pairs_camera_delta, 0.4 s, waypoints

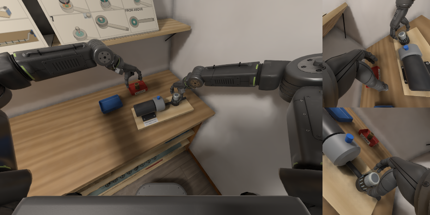R 92 -75 644, 0 63 77, -59 -63 51, 55, tips 10 6 104, 22 73 106, 6 74 106, -8 36 47, -19 35 43. L -141 -131 554, 0 63 77, -64 59 -49, 70, tips 13 2 105, 20 -81 105, 6 -80 105, -8 -34 56, -17 -33 50. Base. Head 0 50. Camera 545, 0 -64 -77

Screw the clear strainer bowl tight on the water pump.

R: position x=-6 y=-43 z=-62 rotation rx=+0.0 ry=+1.1 rz=+1.4 grip=+22 thumb thumb_x=+3 thumb_y=-11 thumb_z=+0 index index_x=-2 index_y=+14 index_z=-1 middle middle_x=-1 middle_y=+14 middle_z=-1 ring ring_x=+0 ring_y=-2 ring_z=+5 little little_x=+1 little_y=-3 little_z=+6 | L: position x=+0 y=+0 z=+0 rotation rx=+0.0 ry=+0.0 rz=+0.0 grip=-1 thumb thumb_x=+0 thumb_y=+0 thumb_z=+0 index index_x=+0 index_y=+1 index_z=+0 middle middle_x=+0 middle_y=+0 middle_z=+0 ring ring_x=+0 ring_y=+0 ring_z=-1 little little_x=+0 little_y=+0 little_z=+0 | base forward=+0 left=+0 turn_left=+0.0
